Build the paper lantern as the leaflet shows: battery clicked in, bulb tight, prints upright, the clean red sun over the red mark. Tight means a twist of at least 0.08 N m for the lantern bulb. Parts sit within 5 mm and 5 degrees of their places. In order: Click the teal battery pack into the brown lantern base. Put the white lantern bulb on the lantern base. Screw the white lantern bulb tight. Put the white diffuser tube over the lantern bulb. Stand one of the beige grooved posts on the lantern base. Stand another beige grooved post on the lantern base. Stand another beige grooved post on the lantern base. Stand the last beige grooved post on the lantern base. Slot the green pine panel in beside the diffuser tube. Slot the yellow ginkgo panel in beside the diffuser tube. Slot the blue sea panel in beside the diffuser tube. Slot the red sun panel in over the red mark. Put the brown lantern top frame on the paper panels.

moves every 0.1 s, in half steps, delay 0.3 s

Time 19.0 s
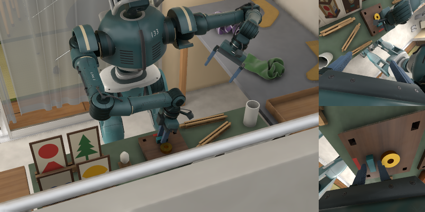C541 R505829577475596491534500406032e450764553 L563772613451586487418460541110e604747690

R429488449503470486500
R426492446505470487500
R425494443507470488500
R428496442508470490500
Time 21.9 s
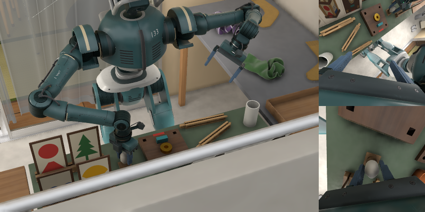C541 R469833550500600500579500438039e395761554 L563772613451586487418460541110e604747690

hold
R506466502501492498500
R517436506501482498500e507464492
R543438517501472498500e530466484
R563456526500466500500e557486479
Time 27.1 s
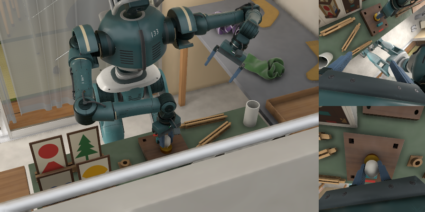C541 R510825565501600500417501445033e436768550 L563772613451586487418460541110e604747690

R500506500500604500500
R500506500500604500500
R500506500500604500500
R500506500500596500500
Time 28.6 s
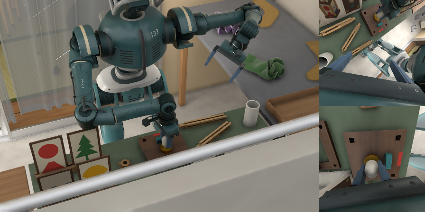C541 R511825565501600500450500587033e436776553 L563772613451586487418460541110e604747690

hold
R500502500500484500500
R500504500500442500500
R500504500500408500500
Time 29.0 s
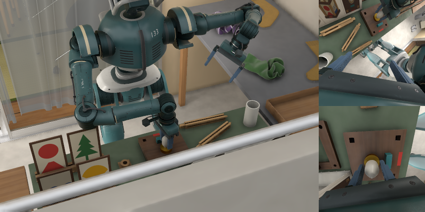C541 R510825565501600501450500587046e436776553 L563772613451586487418460541110e604747690

R498502499500396500500
R498500499500392500500
R499500502500392500500
R500500500501392498500
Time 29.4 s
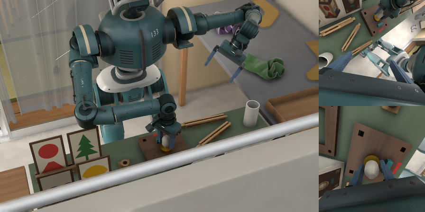C541 R510825565500600500415500553046e436774552 L563772613451586487418460541110e604747690

R500500500501394498500
R500500500500392500500
R500500500500394500500
R501500498500394500500
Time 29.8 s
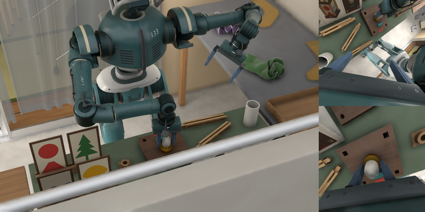C541 R510825565501600501404501473046e435770551 L563772613451586487418460541110e604747690

R499500497500392500500
R500500500500392500500
R500498500500392500500
R500498500500392500500
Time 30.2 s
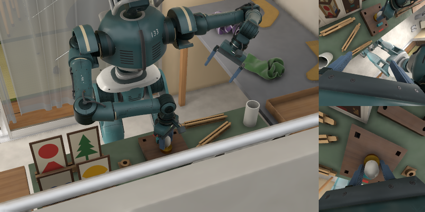C541 R510826565501600500453501412046e436767550 L563772613451586487418460541110e604747690

R500500500500392500500
R500500500500392500500
R500500500500392500500
R500500500500392500500
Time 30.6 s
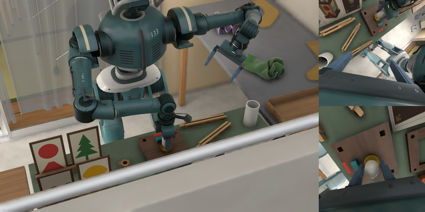C541 R510825565500600500533500405046e436764550 L563772613451586487418460541110e604747690

R501500498500392500500
R501500498500394500500
R500500500500394500500
R500500500500392500500
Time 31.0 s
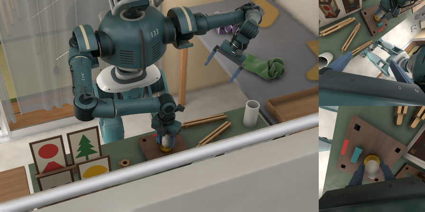C541 R510825565501600500592499460046e436761549 L563772613451586487418460541110e604747690

R500500500500392500500
R500500500500392500500
R502500501500392500500
R502500501499392502500
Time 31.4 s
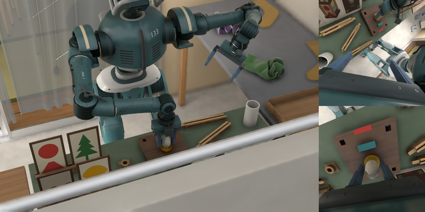C541 R510825565501600500592499539046e436759549 L563772613451586487418460541110e604747690

R500500500499392502500
R500500500500408500500
R500500500500448500500
R500500500500482500500
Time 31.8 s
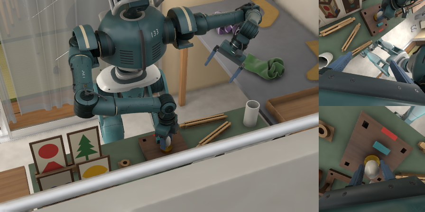C541 R510825565501600500535500594046e437757549 L563772613451586487418460541110e604747690

hold
hold
R500500500500500500460
R500500500500500500460
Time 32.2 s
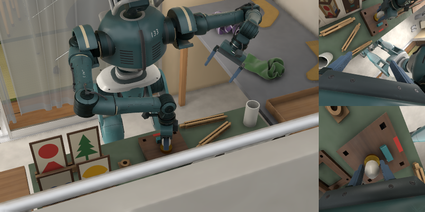C541 R510825565501600500501500600046e437756549 L563772613451586487418460541110e604747690

R500500500500500500460
R500500500500500500465
hold
hold
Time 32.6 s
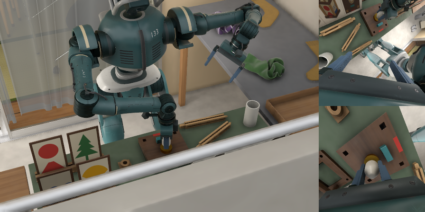C541 R510825565501600500501500600034e437756549 L563772613451586487418460541110e604747690

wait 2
R500500500500546500500e498496499
R498500499500592500500
R498500499500606500500
R498500499500608500500
R498500499500608500500
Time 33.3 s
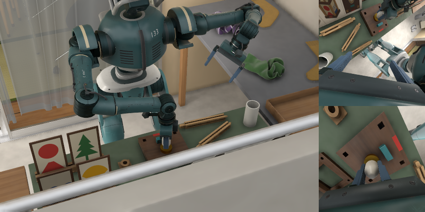C541 R510825565501600500515500599033e437756549 L563772613451586487418460541110e604747690

R498500499500606500500
R498500499500606500500
R498500499500608500500
R498500499500608500500
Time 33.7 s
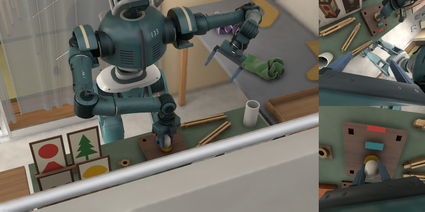C541 R510826565501600500583499556033e437758549 L563772613451586487418460541110e604747690

R498500499500608500500
R498500499500608500500
R498500499500606500500
R498502499500608500500
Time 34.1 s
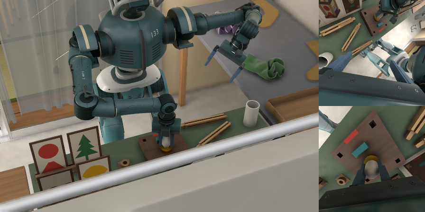C541 R510826565501600500598499479033e437760549 L563772613451586487418460541110e604747690

R498502499500608500500
R498502499500608500500
R498502499500608500500
R498502499500606500500
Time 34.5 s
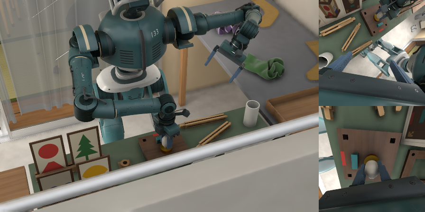C541 R510826565501600500551500414033e436762549 L563772613451586487418460541110e604747690

R498502499500608500500
R500502500500608500500
R500502500500608500500
R500502500500608500500
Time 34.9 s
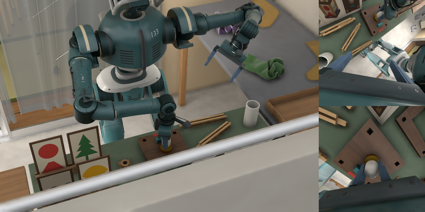C541 R510826565501600500472501404033e436766550 L563772613451586487418460541110e604747690

R500502500500608500500
R500502500500606500500
R500502500500608500500
R500502500500608500500
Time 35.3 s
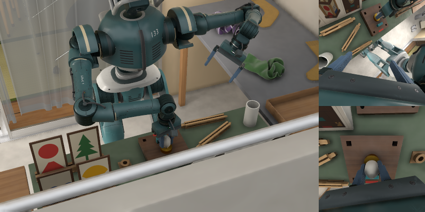C541 R510826565501600500411501455033e436769551 L563772613451586487418460541110e604747690

R500502500500600500500
R500502500500562500500
R500502500500522500500
hold
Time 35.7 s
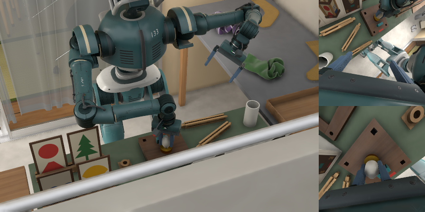C541 R510826565501600500406501534033e435773552 L563772613451586487418460541110e604747690

hold
R500502500500500500513
hold
hold
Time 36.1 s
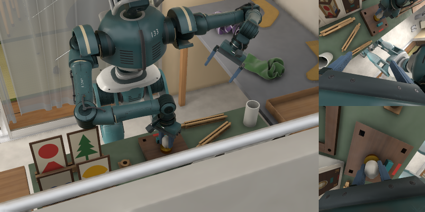C541 R511826565501600500419501559033e435774552 L563772613451586487418460541110e604747690

R500500500
R500498500500492500500
R500498500500454500500
R500500500500414500500
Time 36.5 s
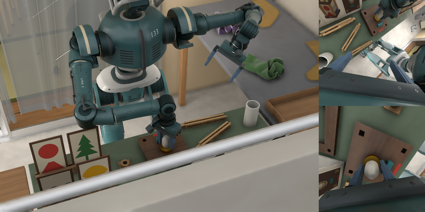C541 R510826565501600500419500559046e435775552 L563772613451586487418460541110e604747690

R500500500500396500500
R500500500500392500500
R498500499500392500500
R498500499500392500500
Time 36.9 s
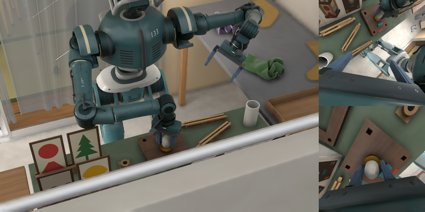C541 R510826565501600500404501529046e435773552 L563772613451586487418460541110e604747690

R500500500500394500500
R500500500500394500500
R500498500500394500500
R500500500500392500500
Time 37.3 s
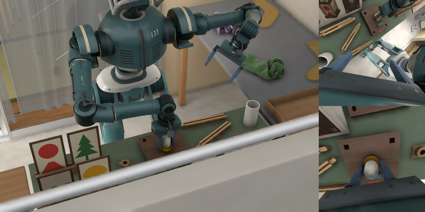C541 R510826565501600500414501449046e435769551 L563772613451586487418460541110e604747690

R500500500500392500500
R500500500501392498500
R500500500500394500500
R501498498500392500500
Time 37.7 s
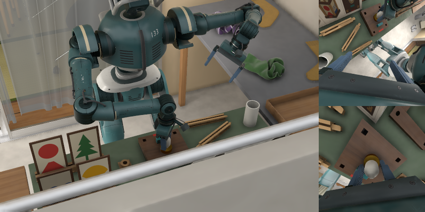C541 R510826565500600500477500403046e436766550 L563772613451586487418460541110e604747690

R503498499500392500500
R500500500500394500500
R500500500500392500500
R500500500500392500500
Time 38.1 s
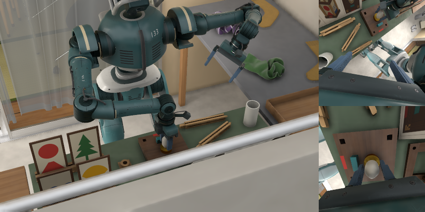C541 R510826565501600500556499417046e436763549 L563772613451586487418460541110e604747690

R500500500500394500500
R500500500500394500500
R500500500500394500500
R500500500500392500500
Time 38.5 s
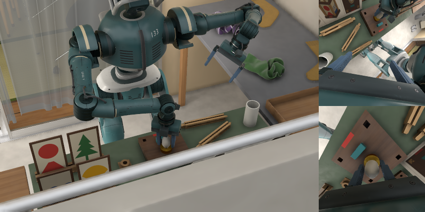C541 R510826565501600500599499484046e436760549 L563772613451586487418460541110e604747690

R500500500499392502500e503486499
R500500500499392502500
R502500501500394500500
R502500501500400500500
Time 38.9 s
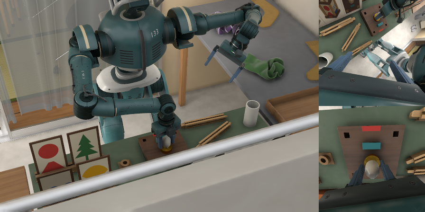C541 R510826565501600500579499561046e436758549 L563772613451586487418460541110e604747690

R500500500500436500500
R500500500500474500500
hold
hold
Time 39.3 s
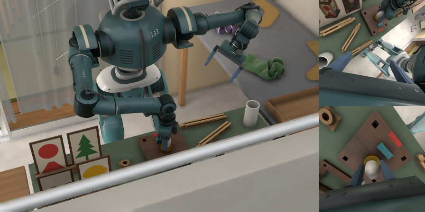C541 R510826565501600500512500599046e437756549 L563772613451586487418460541110e604747690

R500500500500502500460
R500500500500500500460
R500500500500500500460
R500500500500500500465
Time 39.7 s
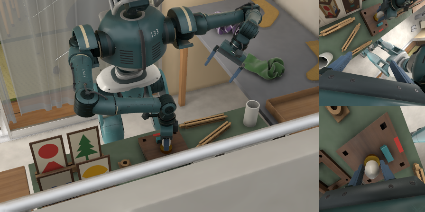C541 R510826565501600500500500600046e437756549 L563772613451586487418460541110e604747690

hold
hold
R501500498500544500500
R501500498500588500500
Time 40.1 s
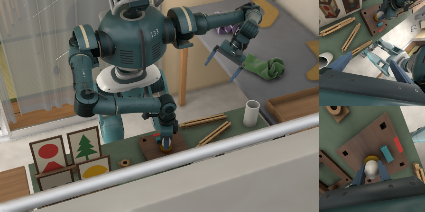C541 R510826565501600500500500600033e437756549 L563772613451586487418460541110e604747690

R501500498500602500500
R498500499500604500500
R498500499500602500500
R498500499500602500500
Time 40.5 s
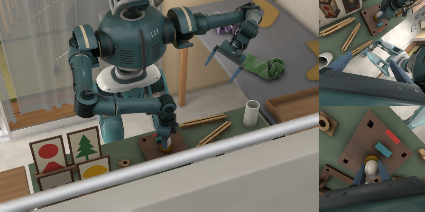C541 R510826565501600500542499591033e437757549 L563772613451586487418460541110e604747690

R498500499500604500500
R498500499500604500500
R498500499500602500500
R498500499500602500500
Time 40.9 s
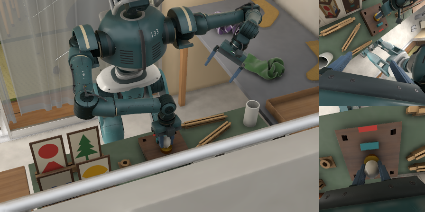C541 R510826565501600500594499535033e437759549 L563772613451586487418460541110e604747690

R498500499500604500500
R498500499500600500500e500502500
R498500499500574500500
R498500499500550500500
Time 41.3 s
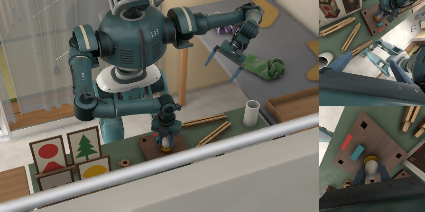C541 R510826565501600500591499459033e436761549 L563772613451586487418460541110e604747690

R498500499500538500500
R498500499500536500500
R498500499500536500500
R498500499500534500500
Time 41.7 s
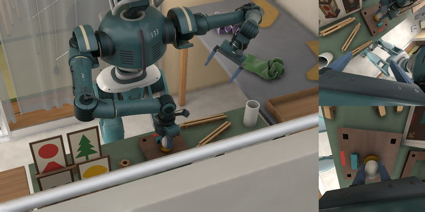C541 R510826565501600500559500419033e436762549 L563772613451586487418460541110e604747690

R498500499500534500500
R498500499500534500500
R498500499500526500500
R498500499500518500500
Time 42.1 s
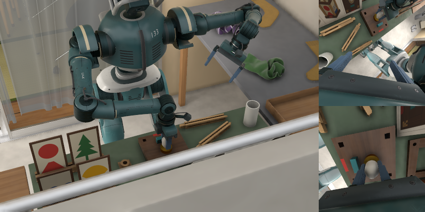C541 R510826565501600500536500407033e436763549 L563772613451586487418460541110e604747690

R498500499500514500500
R498500499500512500500
R498500499500512500500
R498500499500512500500
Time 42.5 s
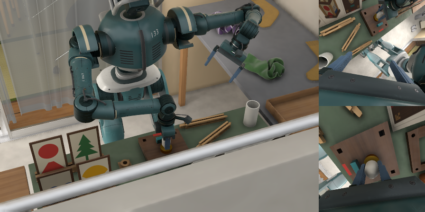C541 R510826565501600500518500402033e436763549 L563772613451586487418460541110e604747690

R500500500500498500500
hold
hold
hold
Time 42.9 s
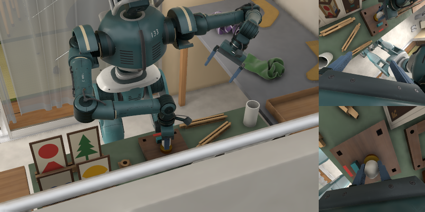C541 R510826565501600500512500401033e436764549 L563772613451586487418460541110e604747690

hold
R500500500500498500519
hold
hold
hold
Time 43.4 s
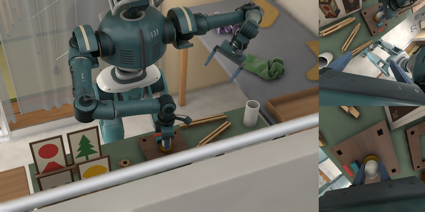C541 R510826565501600500514500401034e436764550 L563772613451586487418460541110e604747690

R500480500 L513506499500496496470
R500436500498500499500 L540518496499486487500
R491408496493500495500 L562532494498480478500
R469416486482500487500 L574540496498476478500
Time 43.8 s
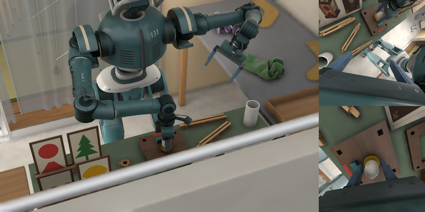C541 R510826565501600500515500401052e436764550 L563772613452587487418460541110e604747690

R444434474475498482494 L577546500498474478500
R423450466477496482500 L578554502498474478500
R409464463480496486500 L576560503495474479500
R406478462485496488500 L573564500495474481500
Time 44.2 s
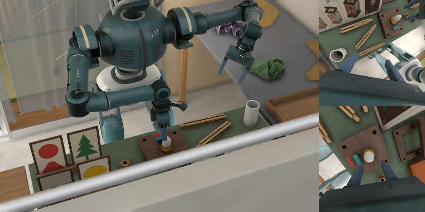C541 R506809562508599491515490402052e431755548 L577780612468592480407474527080e602746695

R404484461490494488500 L569568499496472481500
R402490460494494489500 L564574495498472484500
R402496460495494490500 L553572495497474486500
R402500458497492490500 L539564494496478488500
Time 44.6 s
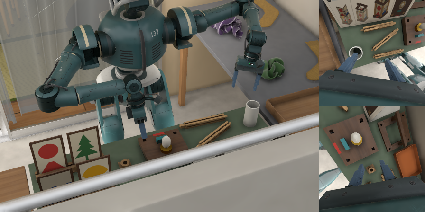C541 R486801554520595477516474405046e405751550 L594793612487595473401489509080e599742702

R405504457499492491500 L521544495497486490500
R407506453502492490500 L508520497500494496500
R407510451506492490500 L501506498
R410516450508490490500
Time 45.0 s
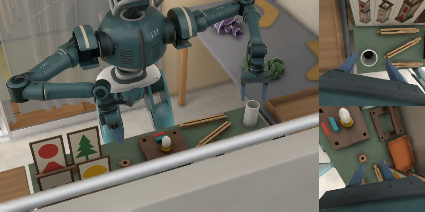C541 R464800545529593476519470407046e376752564 L604808611501595470400499491080e599742702

R414524450512488492500
R419534448516486491500 L500500500
R429548449521486489500
R444566457527486491500
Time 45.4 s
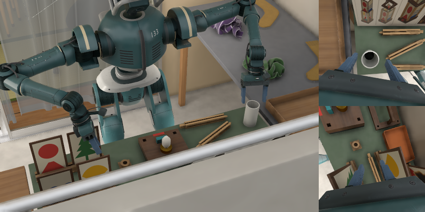C541 R444803534537591483523473407046e360751581 L604809611503595470401500490080e599742702

R459584467529484492500e529518458
R477596481529486492500
R490580492523490496500
R496544500
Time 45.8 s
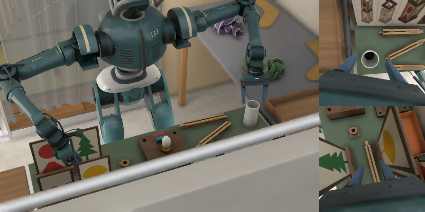C541 R430816524545589504532489406046e359753582 L604809611503595470401500490080e599742702

hold
hold
hold
L502522501
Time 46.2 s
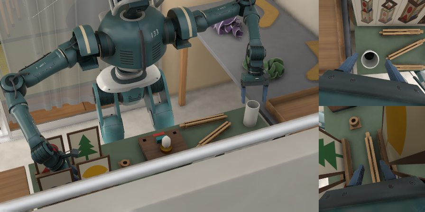C541 R428829522547586519537500407046e366758574 L604809611503595470401500490080e599742702

L503544503501498498500
L503548503
L502540501
L502538501500500500500
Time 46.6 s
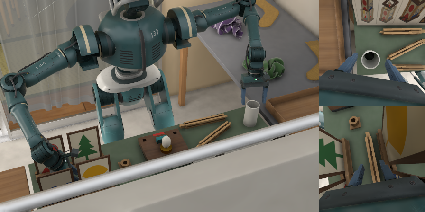C541 R428829522546587518537500407046e366758574 L605813611503595470401500489080e599742701

L500534500
L500520500
L500506500
R500500500501500498500
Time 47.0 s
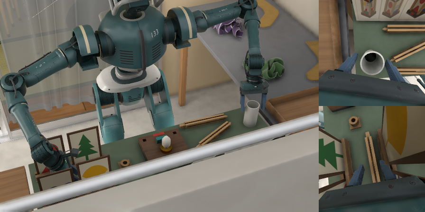C541 R428829522546587518537500407046e366758574 L605822612504595470401500489080e601744699

L500500500500500500460
L500500500500500500460
L500500500500500500460
L500500500500500500460
